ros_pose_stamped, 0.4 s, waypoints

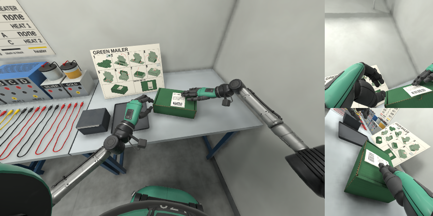R 594 -120 40, 8 19 -98, 35 91 20, 30, tips 55 104 74, 27 144 96, 5 153 102, -18 144 99, -40 123 85. L 463 121 144, 79 -39 -48, -56 -11 -82, 15, tips 15 -32 124, 24 -62 125, 7 -62 126, -10 -40 66, -21 -39 59. Base. Head 8 42. Camera 128 12 508, 66 10 -75, 14 -99 -1
right_pose: {position: {x: 0.5937, y: -0.1201, z: 0.0402}, orientation: {x: 0.183, y: 0.978, z: 0.100, w: 0.020}}
right_gripper: {position: 0.0300}
right_thumb: {thumb_x: 0.0555, thumb_y: 0.1037, thumb_z: 0.0742}
right_index: {index_x: 0.0265, index_y: 0.1442, index_z: 0.0964}
right_middle: {middle_x: 0.0051, middle_y: 0.1531, middle_z: 0.1021}
right_ring: {ring_x: -0.0176, ring_y: 0.1435, ring_z: 0.0995}
right_little: {little_x: -0.0402, little_y: 0.1230, little_z: 0.0851}
left_pose: {position: {x: 0.4627, y: 0.1215, z: 0.1439}, orientation: {x: -0.575, y: 0.641, z: -0.472, w: 0.190}}
left_gripper: {position: 0.0148}
left_thumb: {thumb_x: 0.0150, thumb_y: -0.0317, thumb_z: 0.1243}
left_index: {index_x: 0.0241, index_y: -0.0616, index_z: 0.1254}
left_middle: {middle_x: 0.0069, middle_y: -0.0615, middle_z: 0.1257}
left_ring: {ring_x: -0.0097, ring_y: -0.0400, ring_z: 0.0659}
left_little: {little_x: -0.0211, little_y: -0.0389, little_z: 0.0593}
base: {forward: 0.0000, left: 0.0000, turn_left: 0.000}
head: {pan: 0.140, tilt: 0.734}

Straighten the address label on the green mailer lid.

right_pose: {position: {x: 0.5941, y: -0.1226, z: 0.0338}, orientation: {x: 0.187, y: 0.979, z: 0.085, w: 0.013}}
right_gripper: {position: 0.0145}
right_thumb: {thumb_x: 0.0562, thumb_y: 0.1042, thumb_z: 0.0743}
right_index: {index_x: 0.0266, index_y: 0.1442, index_z: 0.0954}
right_middle: {middle_x: 0.0009, middle_y: 0.1449, middle_z: 0.1103}
right_ring: {ring_x: -0.0168, ring_y: 0.1444, ring_z: 0.0966}
right_little: {little_x: -0.0396, little_y: 0.1223, little_z: 0.0857}
left_pose: {position: {x: 0.4642, y: 0.1289, z: 0.1455}, orientation: {x: -0.576, y: 0.640, z: -0.471, w: 0.191}}
left_gripper: {position: 0.0152}
left_thumb: {thumb_x: 0.0153, thumb_y: -0.0312, thumb_z: 0.1243}
left_index: {index_x: 0.0241, index_y: -0.0617, index_z: 0.1254}
left_middle: {middle_x: 0.0069, middle_y: -0.0616, middle_z: 0.1256}
left_ring: {ring_x: -0.0098, ring_y: -0.0398, ring_z: 0.0650}
left_little: {little_x: -0.0215, little_y: -0.0388, little_z: 0.0586}
base: {forward: -0.0001, left: -0.0001, turn_left: 0.000}
